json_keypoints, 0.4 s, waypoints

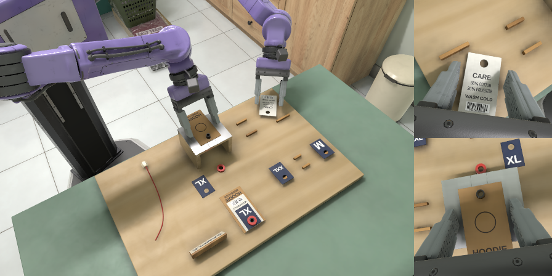R 558 98 946, 47 -17 -87, -34 -94 0, 70. L 628 323 889, 32 -55 -77, -87 -50 0, 60. Camera 906 -266 1568, -40 44 -80, 78 63 -5
{"right": {"points": [501.1, 118.9, 1050.3, 572.9, 140.9, 946.4, 542.4, 56.1, 946.5]}, "left": {"points": [589.2, 389.6, 981.0, 593.0, 303.2, 888.7, 662.3, 343.2, 888.7]}}

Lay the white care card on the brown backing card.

{"right": {"points": [497.6, 89.1, 1068.4, 568.7, 121.1, 966.6, 549.8, 33.0, 965.6]}, "left": {"points": [589.8, 389.8, 975.4, 600.1, 307.1, 883.2, 656.3, 339.6, 883.2]}}
